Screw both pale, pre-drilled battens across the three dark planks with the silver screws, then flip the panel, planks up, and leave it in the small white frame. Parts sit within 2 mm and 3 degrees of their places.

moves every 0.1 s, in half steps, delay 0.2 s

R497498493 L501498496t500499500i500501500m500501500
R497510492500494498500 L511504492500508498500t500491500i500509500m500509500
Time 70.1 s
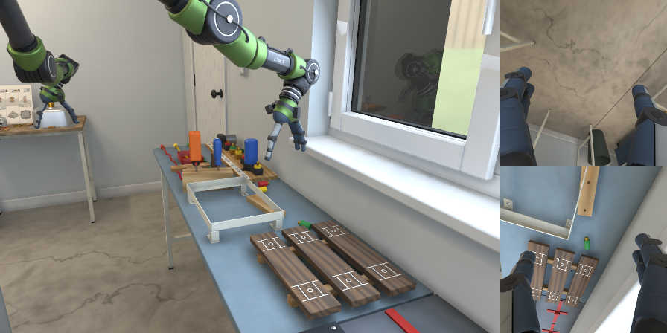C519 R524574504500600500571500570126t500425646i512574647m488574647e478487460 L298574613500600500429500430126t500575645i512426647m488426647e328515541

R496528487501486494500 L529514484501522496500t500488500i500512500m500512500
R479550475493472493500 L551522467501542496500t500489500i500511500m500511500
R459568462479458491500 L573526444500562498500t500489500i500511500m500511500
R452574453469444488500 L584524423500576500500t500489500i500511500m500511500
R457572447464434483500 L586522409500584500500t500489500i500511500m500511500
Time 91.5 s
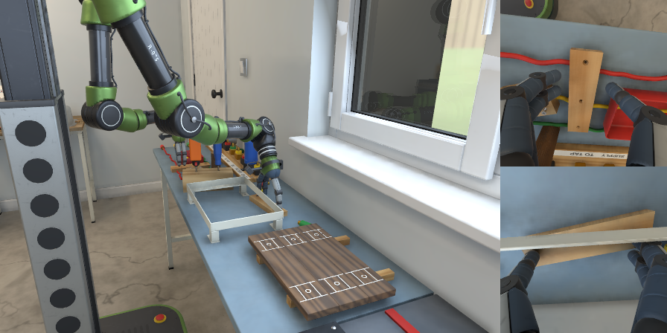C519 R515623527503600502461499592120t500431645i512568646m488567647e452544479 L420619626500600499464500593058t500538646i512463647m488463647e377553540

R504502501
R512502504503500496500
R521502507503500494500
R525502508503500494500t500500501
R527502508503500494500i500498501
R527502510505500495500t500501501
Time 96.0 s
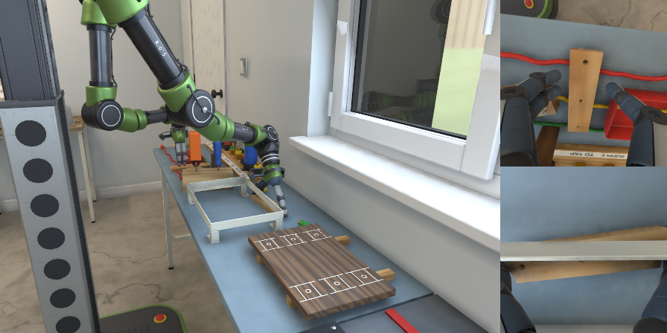C519 R515630528494600497457500590126t500400629i512599631m488602629e458539486 L420619626500600499464500593058t500538646i512463647m488463647e376553540

Rt500505504i500501500m500504498
Rt500507505i500501499
Rm500499501
Rt500505503
Ri500498501
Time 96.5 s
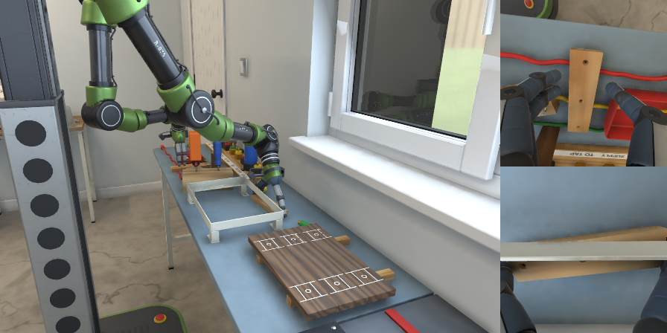C519 R515630528494600497457501590126t500403631i512596633m488599631e458539486 L420619626500600499464500593058t500538646i512463647m488463647e377553540

hold
R500498500
R502494500
R508492501500504500500m500498502
R512492504500506500500t500504503i500496503m500496503
R512490504500506500500
R510490501502506500500
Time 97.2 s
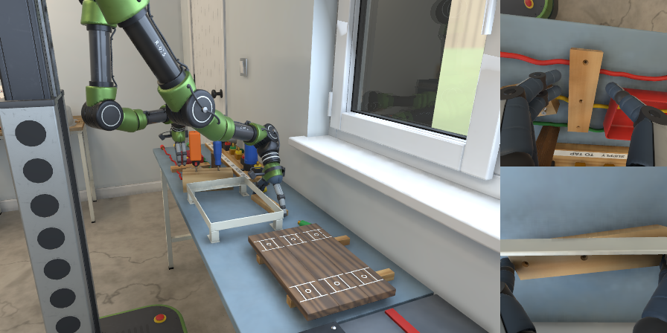C519 R516629528494600497458501591126t500405633i512596633m488598632e459538487 L420619626500600499464500593058t500538646i512463647m488463647e377553540

R508486501
R504484501i500497501
R502488500500502500500
Rt500504502i500496502m500497501
Rt500506503i500495502m500495502
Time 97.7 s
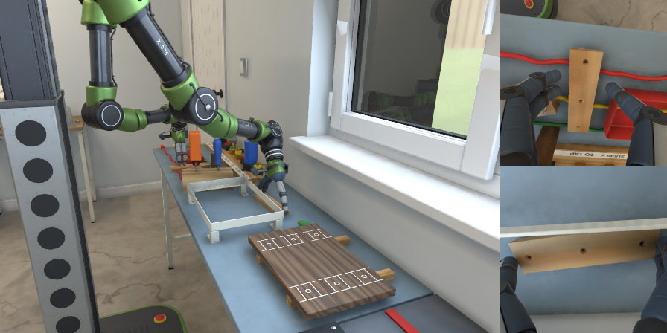C519 R518626529494600497461500592126t500408634i512592635m488595634e460538487 L420619626500600499464500593058t500538646i512463647m488463647e376553540

Rt500504503i500497503m500500499
Rt500498499i500501500m500498501
R498496498t500501501i500499501m500499500
R500482498t500503501i500497501m500498501
R504466499500498500500t500505503i500495503m500497502
R512464500500488498500t500505503i500495503m500497502
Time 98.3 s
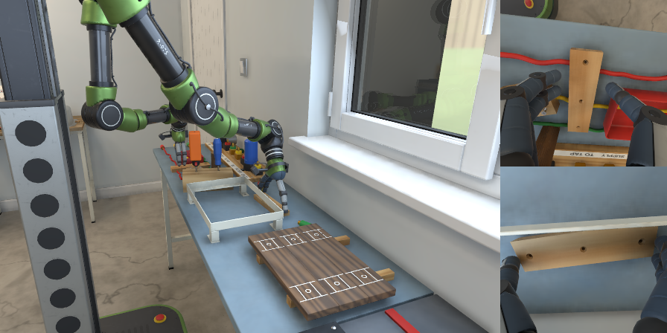C519 R518626529494600497461500592126t500410636i512590636m488592635e461538487 L420619626500600499464500593058t500538646i512463647m488463647e376553540

R520474499503476496500t500505503m500497502
R521486497503470496500t500502503i500496504m500494505
R512494498503478496500t500507506i500490507m500489508
Rt500508506i500489507m500489508
Rt500512504i500487505m500487506
